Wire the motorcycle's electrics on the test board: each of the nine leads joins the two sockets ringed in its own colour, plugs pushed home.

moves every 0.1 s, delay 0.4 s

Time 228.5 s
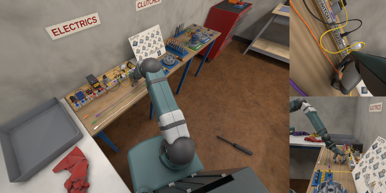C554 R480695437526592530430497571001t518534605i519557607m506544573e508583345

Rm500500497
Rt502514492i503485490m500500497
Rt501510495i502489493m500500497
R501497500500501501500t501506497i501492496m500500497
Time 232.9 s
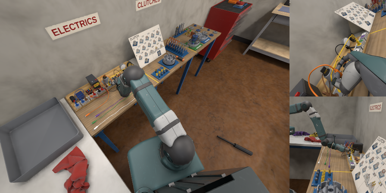C554 R427677419408522533537518591000t517536605i521556608m506546562e489588337

R501504500
R501506500500500499500
R501505499498499493500
R502502499496497487500
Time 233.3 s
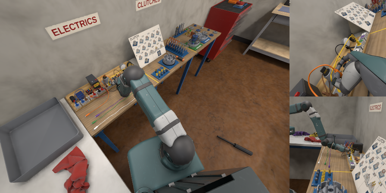C554 R427678419408522533537517591000t517536605i521556608m506546562e489588338

R502501499496498490500
hold
Rt502512494i501488492m500499500
Rt502514493i501486491
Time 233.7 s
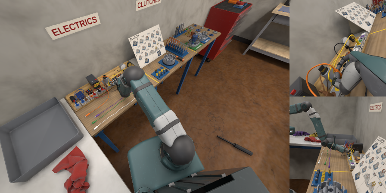C554 R427680419409527532537516592000t517536605i521556608m506546562e489588338

Rt503516492i503483489
Rt503517491i504481487
Rt504519489i505480485
R501500499t504520488i505479484
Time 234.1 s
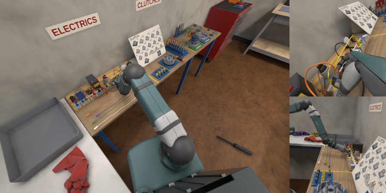C554 R428680419411536529536516592000t517536605i519557609m506546563e490585337

R501496500t503520488
R501492500
R505487501
R510485502500502500500
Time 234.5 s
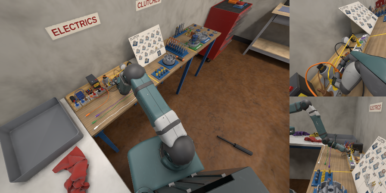C554 R428680419411536529536516592000t517536605i519557609m506545563e490585337

R515488504500502500500t504516491i504483487
R519492504500503500500t503512494i503486490m500501499
R519491503500503501500t503509496i502489493
R518487502500503501500
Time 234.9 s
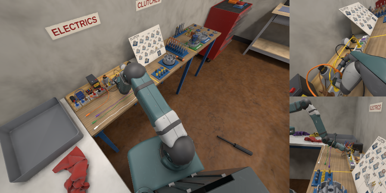C554 R429677419412536529537516592000t515537605i519556609m506545562e491582336

R515486500500502500500
R511485499
R508486499500501500500
R507488499
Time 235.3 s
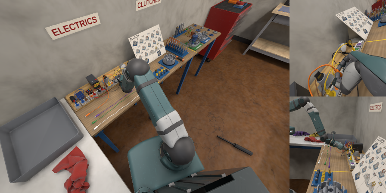C554 R436673421413536533540516590000t516536605i518556609m506546562e494578336

R505490499
R504493499500500500500
hold
Rm500499501
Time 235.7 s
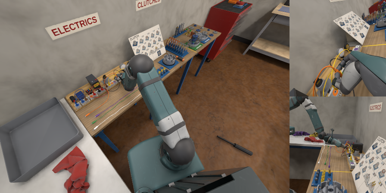C554 R441667420414536535543516589000t516536606i518556609m506546562e498572334

hold
hold
hold
hold
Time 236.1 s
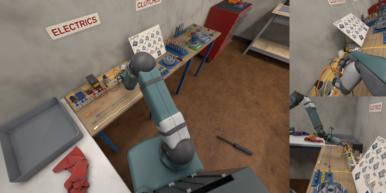C554 R443664420414536535543516589000t516536606i519556609m506546562e499569333

R504498497500500500500
R508495492
R511492488500501500500
R511489485
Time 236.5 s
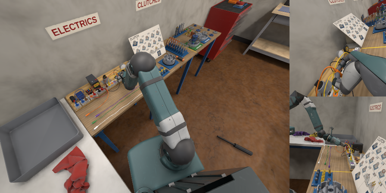C554 R443664420414536535543516589000t516536606i519556609m506545562e499569333

R507486484500500500500
R503484484500499500500
R499485486
R496488489500498500500
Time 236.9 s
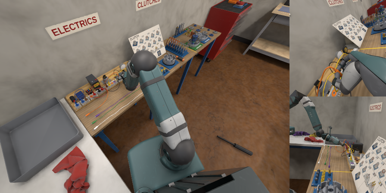C554 R446662417414536536544516588000t516536606i519556609m506545562e500566331

R495490492
R497493493
R498496496
R499498499
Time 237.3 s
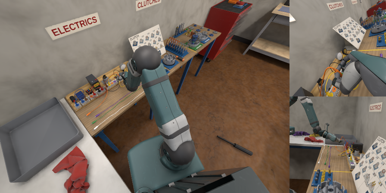C554 R448656411414536535543516589000t516536606i519556609m506545562e502559326

hold
hold
hold
R493504504500499500500
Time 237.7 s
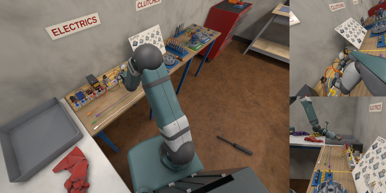C554 R446653408413536534542516589000t516536606i519556609m506545562e503556324

R485508509501498499500
R477512513501497499500
R472515516501496498500
R470518518502496497500t502511495i502488493
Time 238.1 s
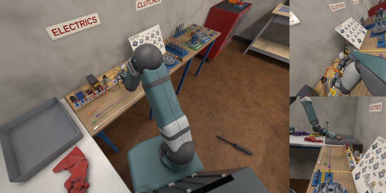C554 R446653408413536534542516590000t516536606i519556609m506545562e503556323

R472520517502496497500t503513493i503487491
R480522512501497498500t503515492i502485489
R489523507501498499500t504517491i500483488
R495520504501499499500t504518489i503481486
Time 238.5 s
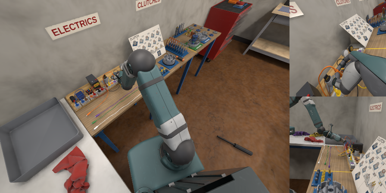C554 R435658414413538530537513592000t516536606i519556609m506545562e498563328

R499516502t503515492i503484489
R501509500t503511495i503488493m500501499
Rt503510496i502490494
hold
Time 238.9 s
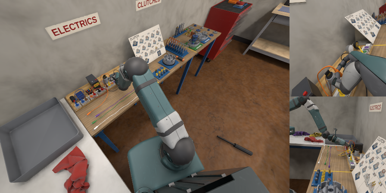C554 R428668419413540528534511593000t516536605i518556609m506545562e492574333

Rt502510495
hold
hold
hold
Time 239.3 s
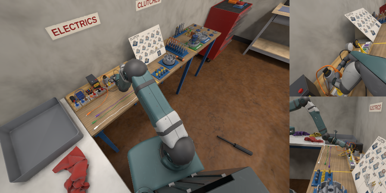C554 R427671419413540528534510593000t517536606i519556609m506546562e491578334

R499508501499501502500
R499515501499502504500
R500517501499502504500i499489493m500499501
R501514500498501503500
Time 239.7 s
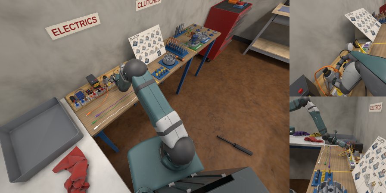C554 R428671419413540528534510593000t517536606i522556609m506546562e491578334

R501508500
hold
R500500500500500500500
hold
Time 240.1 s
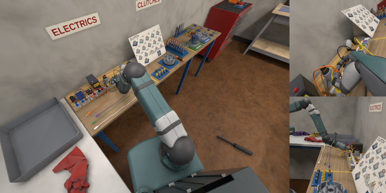C554 R427677419411537529535514593000t517536606i519556609m506545562e490582336

hold
hold
hold
hold
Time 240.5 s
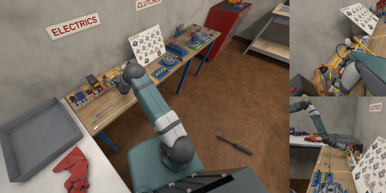C554 R427678419411536529536515592000t517536606i518556609m506545562e490584336

R500500500506499502500
R500500501512499504500
R500503501509499503500t502512495
R500506500
R501505499t502511495
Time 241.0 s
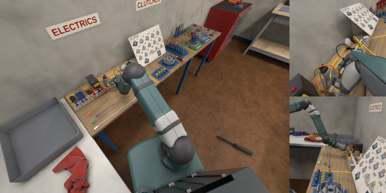C554 R427678419411535529536513592000t517536606i518556609m506545562e490584336

R502503499
hold
hold
hold
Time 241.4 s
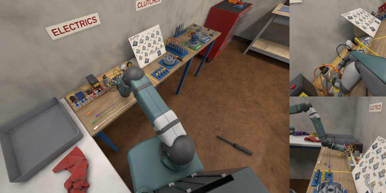C554 R427679419410530532534505594000t517536606i518556609m506545562e489589338

R501502500t502515492i503486490
R501503499500500500500t502519489i504482487
R501507499501500500500t503521486i505480484
R501511499502500499500t503524484i505478482
R501513499503499499500t504526481i506475479
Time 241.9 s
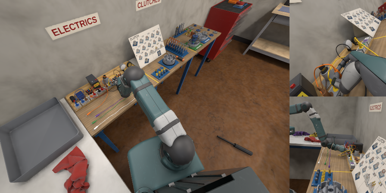C554 R428680419410530532535505594000t518536606i519556609m506545562e489589338

R502515499503499498500t504528479i507474477
R502514499
R502513498500500499500
hold
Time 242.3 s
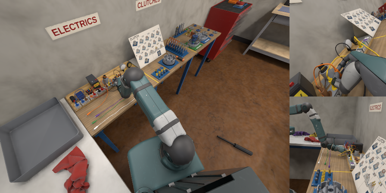C554 R428681419410529532534503594000t518536606i519556609m506545562e489591339

hold
R502508499497500500500
R502504499496501500500
R502503499
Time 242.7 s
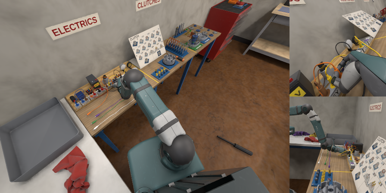C554 R427683420410529533534498594000t520537606i519556609m506545562e488595340

hold
hold
R502502499t501515491i504484490
R502499499t501500500i500499500
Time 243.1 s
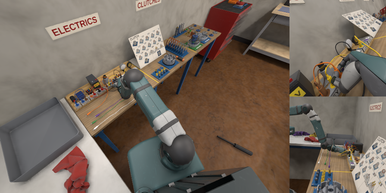C554 R427683420410529532534500594000t520537606i519556609m506545563e488593339

R506490498t500498500i500502500
R510479495499501500500t501496501i500504500
R516468487500501498500t500493501i500508499m500499503
R519466477500499494500t498496500i499506499m500499507
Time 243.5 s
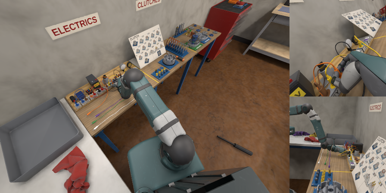C554 R428683419410530532534501594000t520536606i518556609m506545563e489593339

R509470461500495489500m500498507
R495478448499490483500m500499507
R480486443500485478500m500500505
R470492443500481476500i500499499m500501504
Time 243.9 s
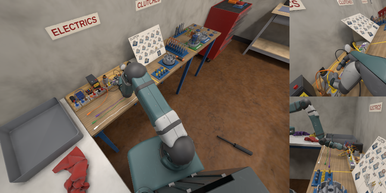C554 R433673415411532533535501594007t520531607i518562609m506544564e491583337

R464497444501479475500
R461499445502477475500
R460501445502476476500
R460505446502475477500
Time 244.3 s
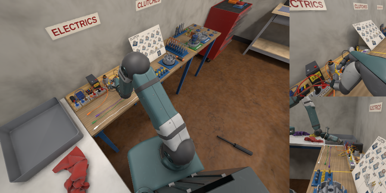C554 R430666394419555519518494598008t518531606i517564608m506543572e493564325

R464512451502477480500
R469519457502480484500
R475525467502484489500
R482527477502489493500
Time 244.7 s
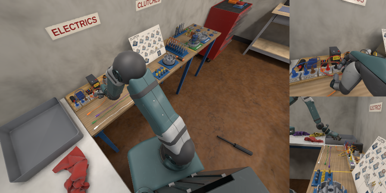C554 R415667370441581496482491598008t518531606i518563608m506544574e489555313

R489525485501494496500
R495520492500497498500
R498511496
R499503498
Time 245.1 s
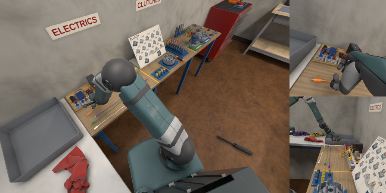C554 R404676354463592486455495589008t518531606i518563608m506544574e482558307

hold
hold
hold
R492509497500499500500
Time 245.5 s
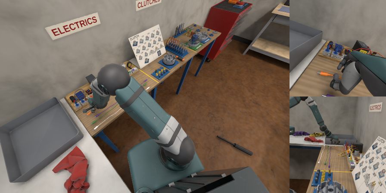C554 R402683351466593485451496587008t518531606i518563608m506544574e477563308

R484517493500497500500
R481522492500497500500
R485522493500497500500
R491520495
R496515498
